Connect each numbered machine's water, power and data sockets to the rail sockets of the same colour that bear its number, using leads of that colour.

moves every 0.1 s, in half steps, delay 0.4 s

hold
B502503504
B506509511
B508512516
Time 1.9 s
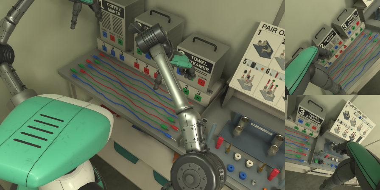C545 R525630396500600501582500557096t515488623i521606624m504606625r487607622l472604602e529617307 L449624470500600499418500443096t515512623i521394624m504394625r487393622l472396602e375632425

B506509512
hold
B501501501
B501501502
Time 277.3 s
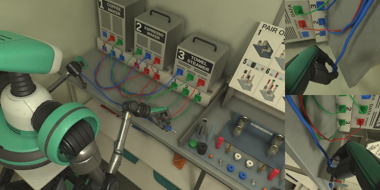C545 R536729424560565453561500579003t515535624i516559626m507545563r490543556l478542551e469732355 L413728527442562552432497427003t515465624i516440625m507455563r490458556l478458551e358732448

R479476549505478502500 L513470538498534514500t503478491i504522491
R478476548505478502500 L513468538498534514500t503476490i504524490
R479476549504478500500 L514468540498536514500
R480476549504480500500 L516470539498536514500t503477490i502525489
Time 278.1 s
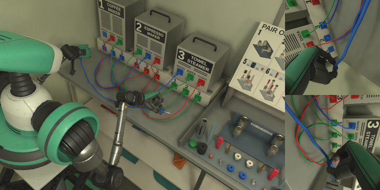C545 R528721444570567475537496593003t515534624i516559626m507545563r490543556l478542551e472732363 L420716543461553575408478468000t512461623i524441626m507455563r490457556l478458551e354725465

R478476548504478500500 L512502532498536514500
R478476548505478502500 L511518530498534514500
R480476549505478502500 L512534527497534512500t507479491i500523490
R480476549504478500500e523486522 L513538525497534512500t505481493i500521492m500500499
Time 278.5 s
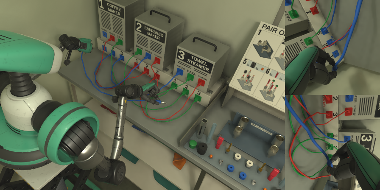C545 R524716455571569487523494597003t515535624i516559626m507545563r490543556l478542551e474730369 L424710552475551582406467491000t512462624i520440626m507455563r490457556l478458551e354719474

R480478549504478500500e527484521 L513542525498534514500t503485495i499516494
R480478547505480502500t502513496e531480519 L513542525498534514500
R480478549503478503500e526482523 L514540526498534514500t500488496i499512495
R480476549503478501500t502512496i502488496e519484527 L517538527498534514500t500486495i502514495
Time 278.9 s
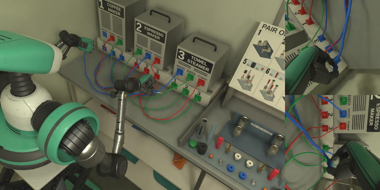C545 R520712465572569500508491599003t515534624i516559626m507545563r490543556l478542551e476729375 L427715558490551585410458515001t518464624i518440626m507455563r490457556l478458551e351714479

R481478546504478500500t502513496i502487496 L520536530498532514500t499486495
R483478545505480502500t502512496i502488496 L521534532499530512500t499489496i502512496
R485480540505482502500 L522534529499522507500t498487496i502513496
R486484533503486501500e516484517 L521534526498512505500t498488496
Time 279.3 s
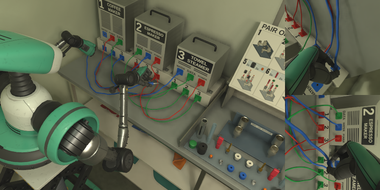C545 R516707476570570513493489599003t515535624i516559626m507545563r490543556l478542551e482725379 L431723563505552585421450536002t520464624i515440626m507455562r490457556l478458551e351711482

R490488522503490501500e519486507 L518526520t498490497i502511497
R495492513503494501500 L511516515t498488496i502514495
L505508506
R496498502500498500500 Lt498490497i502512496
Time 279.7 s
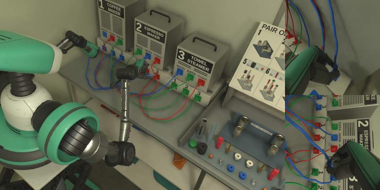C545 R512703485567570524480486597003t515535624i516559626m507545563r490543556l478542551e484723385 L436731570517554583433445550002t519464624i515439626m507455562r490457556l478458551e356708486

L500498500
hold
hold
hold
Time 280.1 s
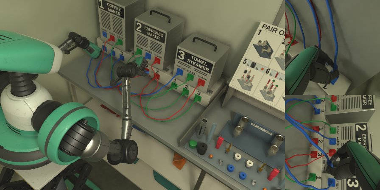C545 R511702488566570527476485596003t515535624i516559626m507545563r490543556l478542551e486721386 L438734572517554582434444550002t518464624i515440626m507455562r490457556l478458551e360707487

L502498504496510502500
L503498507493518503500
L505496511492522506500t498489496
L506498508492520506500
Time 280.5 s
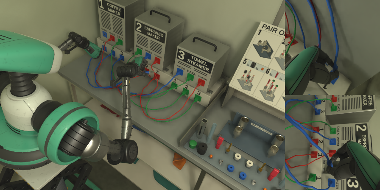C545 R511702488566570527476485596003t515535624i516559626m507545563r490543556l478542551e486720386 L438734572517554582434444550002t517464624i515440626m507455562r490457556l478458551e360707487

L504498505495514502500
hold
hold
hold
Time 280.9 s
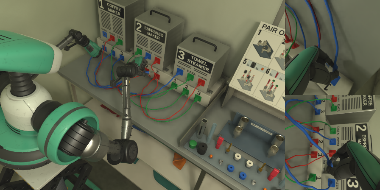C545 R511702488566570527476485596003t516535624i516559626m507545563r490543556l478542551e486720386 L439734574525558577442445560002t517464624i515440626m507455562r490457556l478458551e363704489

hold
hold
L498500501
hold
hold
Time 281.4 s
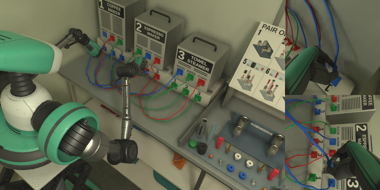C545 R511702488566570527476485596003t516535624i516559626m507545563r490543556l478542551e486721386 L440734574528560575445446563002t516464624i515440626m507455562r490457556l478458551e364702490

hold
L504502505504492500500
L509502509506486499500
L510502508505490498500
L509500509
L509500509
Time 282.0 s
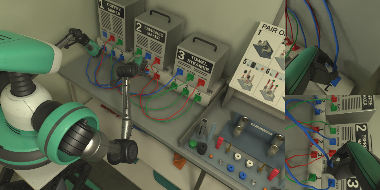C545 R511702488566570527476485596003t516535624i516559626m507545563r490543556l478542551e486720386 L439734574528559576445445563002t516464624i515440626m507455562r490457556l478458551e364702490

L509498509
L508498507
L505498506
hold
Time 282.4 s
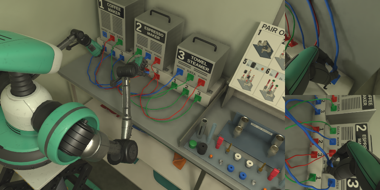C545 R511702488566570527476485596003t516535624i516559626m507545563r490543556l478542551e486721386 L441735577524557579441444558002t516464624i515440626m507455562r490457556l478458551e366702490

L501500502
hold
hold
L500498500
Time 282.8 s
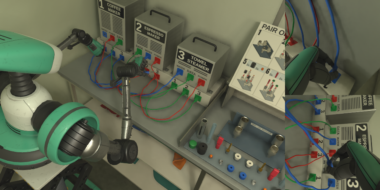C545 R511702488566570527476485596003t516535624i516559626m507545563r490543556l478542551e486720386 L442735578524557579441444558002t516464624i515440626m507455562r490457556l478458551e368701491

hold
L500498500
hold
hold
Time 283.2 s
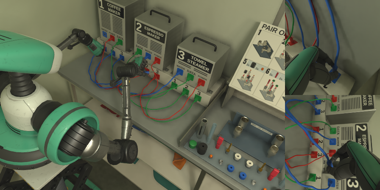C545 R511702488566570527476485596003t516535624i516559626m507545563r490543556l478542551e486720386 L443735578524557579441444558002t516464624i515440626m507455562r490457556l478458551e369701491

L500500500505504496500
L498502501511510491500
L496504500515514484500
L494504501519516483500
L496504500519516483500
L496502500516514486500
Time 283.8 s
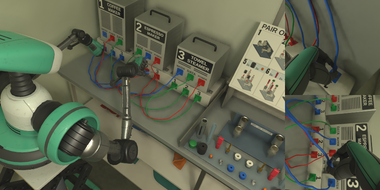C545 R511702488566570527476485596003t516535624i516559626m507545563r490543556l478542551e486720386 L443734578526555580441444558002t516464624i515440626m507455562r490457556l478458551e368701491

L498500501509508491500
hold
hold
L505498502494500505500t501485495i503516494m500500501
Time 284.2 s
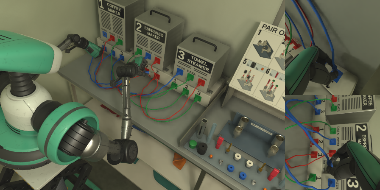C545 R511702488566570527476485596003t516535624i516559626m507545563r490543556l478542551e486721386 L442735578540541582440444558002t516464624i516440626m507455562r490457556l478458551e362706488

L510496507489498509500
L513496514491500509500
L516498517495504504500t500482493i502518493
Lt500480492i503521491
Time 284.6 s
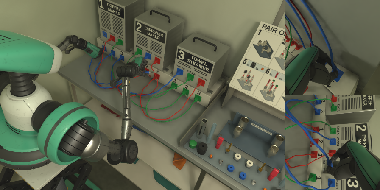C545 R511702488566570527476485596003t516535624i516559626m507545563r490543556l478542551e486720386 L442735578543538582440444558002t516464624i516440626m507455562r490457556l478458551e360707487

L508500507498502501500t500477491i504524490
Lt500475489i505527488
Lt501473488i505530486
Rt500511497 Lt500479492i502523490
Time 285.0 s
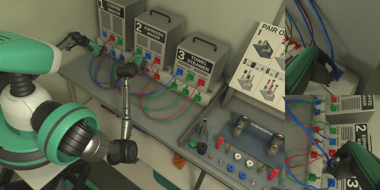C545 R511702488566570527476485596003t516535624i516559626m507545563r490543556l478542551e486720386 L444735580542545579444445561001t517464624i516440625m507455563r490457556l478458551e365703490

L503500503503506497500t500493498i501508498
L501498502506510493500t500501500i501499500
L499498503506508495500t500501500i501499500
L501498502t499502500i501499500
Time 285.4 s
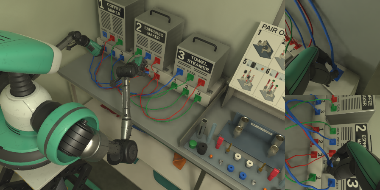C545 R511702488566570527476485596003t516535624i516559626m507545563r490543556l478542551e486720386 L444734580542545579444445562001t517463624i516440625m507455563r490457556l478458551e366702490

Lt500503500i501499500
L499500498t499506500i500496500m500501502r500501501l500501501
L494500492t499506500i499496499m500501505r500500503l501502504
L490500487t498505500i498498499m500502507r500501504l500501503
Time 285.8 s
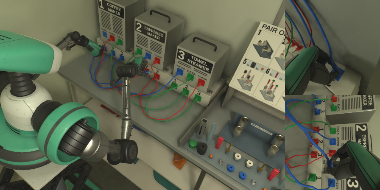C545 R511702488566570527476485596003t515534625i516559626m507545563r490543556l478542551e486721386 L444734581547541578445444563004t518465624i517437626m507455563r490457556l478458551e365703490

L485500482m499501507r500503504l501502505
L485502482m499500506r500502504l500500503
Rt502512496 L490502487m500500502r500502504l500500503
Lm500499502r500500502l500500502
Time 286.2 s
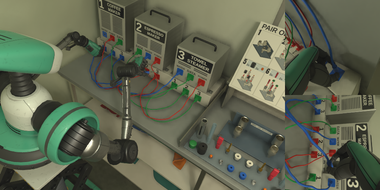C545 R511702488566570527476485596003t515534625i516559626m507545563r490543556l478542551e486720386 L444734580547541578446444563011t517471624i517433625m507456567r490458558l478459553e365703489

Lr500500502
Lr500500502
L500498500t500499500i500501500m500500501r500499502l501501502
L499500498t500497500i500503500
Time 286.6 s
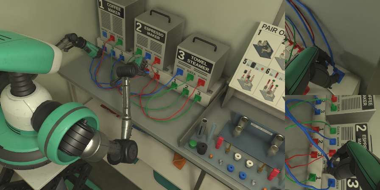C545 R511702488566570527476485596003t515535624i516559626m507545563r490543556l478542551e486721386 L441734577547541578445444563012t515472624i516433625m506457573r490461563l478460557e360706488

hold
Lt500497500i500504500
L499500498t500497500i500504500
Li500504500
Lt499497500i500504500
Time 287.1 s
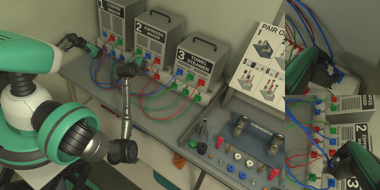C545 R511702488566570527476485596003t515535624i516559626m507545563r490543556l478542551e486720386 L441735577547542578445444563010t515471624i516435625m506456574r490460566l479461560e360706488

L500498500499500498500t499497500i500504500
Li500504500
Lt500497500i500504500
Lt500497500i500499500
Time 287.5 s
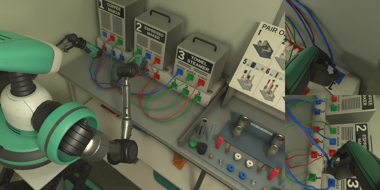C545 R511702488566570527476485596003t515535624i516559626m507545563r490543556l478542551e486720386 L441735576547542578445444563005t516467624i516439625m506456574r490460566l479461560e360706487

Lt501500500i500502499
Lt501493498i502509497m500500499r500500499l500500499
L503500503m500500497r500500497l500500498
L505500506i501508498l500500497
L505500506t500493498i501508498m500500497r500500497
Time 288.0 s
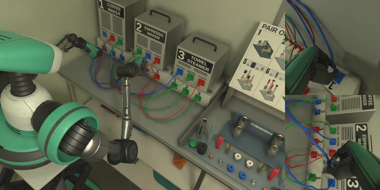C545 R511702488566570527476485596003t515535624i516559626m507545563r490543556l478542551e486720386 L441735576547541578445445563000t515464624i516442626m506456574r490460566l479461560e360706487

Lt500492498i501509497m500500497r500500497l501499498
Lt500491497i502511496m500500497l501499498
Lt500490497i502512496m500500497r500499498l501499498
L505500506t500489496i502513495m500500497r500499498l500500498
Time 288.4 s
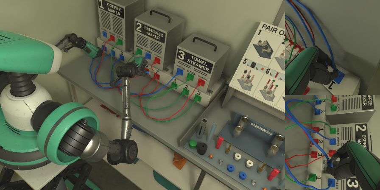C545 R511702488566570527476485596003t515535624i516559626m507545563r490543556l478542551e486720386 L441735577547542578445445563000t516463624i516444625m506456572r490460563l479461557e360706488

L509500509t500488496i502514495m500500497r500499498l500500498
L512502512t500486495i502515494r500499498l500499498
L517502514500500500500i503516494m500499498r500499498
L518502516t500485495i503517493m500499498r500499498l500499498
hold
R505504506 L516504515
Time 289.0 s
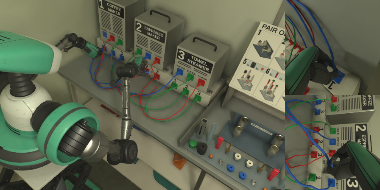C545 R511702488566570527476485596003t515535624i516559626m507545563r490543556l478542551e486721386 L442735577547542578445445563000t516463624i516445625m506456566r490459560l479460554e361706488

Lm500500499r499499499l500499499
hold
hold
L511504510
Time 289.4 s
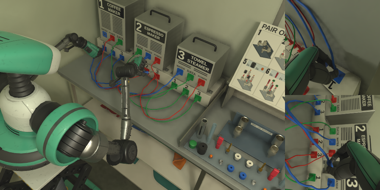C545 R510701487566570528476485596003t515535624i516559626m507545563r490543556l478542551e486720386 L443735577547542578445445563000t517462624i516445625m506455564r490458557l478459552e363705488

L515504513
R503502503 L517506514
L518506516
hold
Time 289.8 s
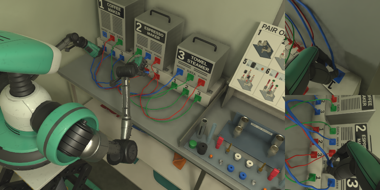C545 R511701488566570527476485596003t515535624i516559626m507545563r490543556l478542551e486720386 L443735578547542578445445563000t517463624i516445625m506455563r490457556l478458551e363705489

hold
hold
L516504515
L516502517
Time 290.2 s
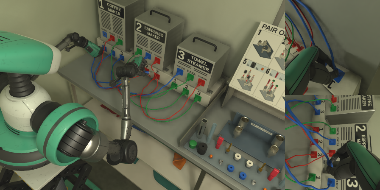C545 R510701487566570528476485596003t515535624i516559626m507545563r490543556l478542551e486720386 L444735579547542578445445563000t517463624i516445625m506455563r490457556l478458551e364704489

hold
hold
hold
L513502514
L504500505
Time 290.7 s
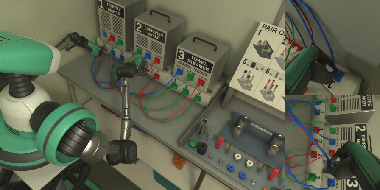C545 R510701487566570528476485596003t515535624i516559626m507545563r490543556l478542551e486720386 L444734579547542578445445563000t518462624i516445625m506455563r490457556l478458551e365704489

L496500495
L496500495
hold
hold
hold
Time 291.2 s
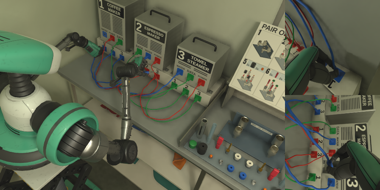C545 R511702488566570527476485596003t515535624i516559626m507545563r490543556l478542551e486720386 L444734579547542578445445563000t517463624i516445625m506455563r490457556l478458551e364704489

hold
Lt500490496i502510496m500500502r500501501l500501501
Lt499501499i500498499m500502506r500502506l501502505
Lt498509500i499489500m500500507r500501506
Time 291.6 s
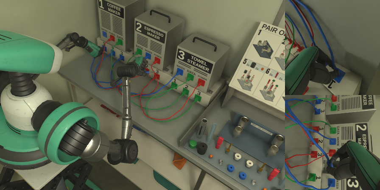C545 R511702488566570527476485596003t515535624i516559626m507545563r490543556l478542551e486720386 L443734578547542578445445563000t517463624i516446625m506455563r490457556l478458551e363705489

Lt498510500i498488500m500500504r500501504
Lt499509501i499490501m500500502r500500502l500500502
Lt500503500i500497500m500500502r500500502
Lr500500502l500500502
L499500498m500500502r500500502
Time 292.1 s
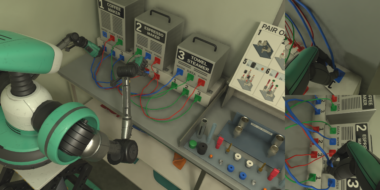C545 R511702488566570527476485596003t515535624i516559626m507545563r490543556l478542551e486720386 L443734578547542578445445563001t516465624i516442625m507456569r490459561l479460555e363705488

L498496495m500500502
L494492492r500501501l500500501
L490484483m500500502r500501501
L484476474
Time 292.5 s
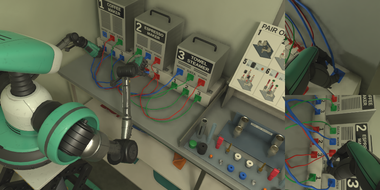C545 R511702488566570527476485596003t515535624i516559626m507545563r490543556l478542551e486720386 L443734578547542578445445563013t515473624i516434625m507456572r490459564l478460558e362705488

L479464463l501501501
L474452457499496498500
L471444447498490495500
L470438439497484493500
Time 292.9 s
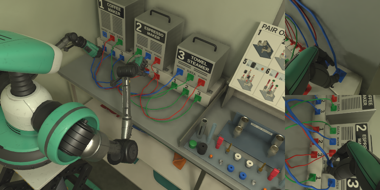C545 R511702488566570527476485596003t515535624i516559626m507545563r490543556l478542551e486720386 L442732575547542578445445563013t515473624i516434625m507456574r490460566l478460559e360706488

L472434429494476492500e448514473
L476432423493470490500e456514472
L488438420493468490500e473516475
L506448416492468488500e494520478
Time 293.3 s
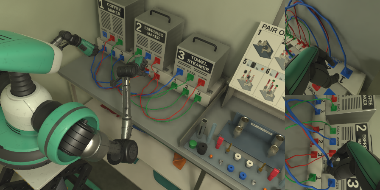C545 R511702488566570527476485596003t515535624i516559626m507545563r490543556l478542551e486720386 L436723566544542579441447561013t515473624i516434625m507456574r490460566l479461560e350708485

L533462413492468488500e522526481
L551474411492466488500e546530486
L563480407493466490500e565530488
L565484407492466488500e577530487
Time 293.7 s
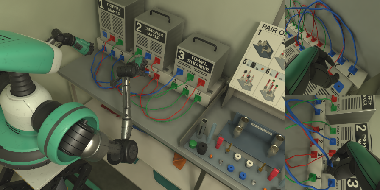C545 R511702488566570527476485596003t515535624i516559626m507545563r490543556l478542551e486720386 L431710550530543585426454549013t515473624i516434625m507456574r490460566l479461560e341710479

L566480408492468488500e586524487
L564482409492468488500e594520484
L560480411493468490500e596514480
L557482417493470490500
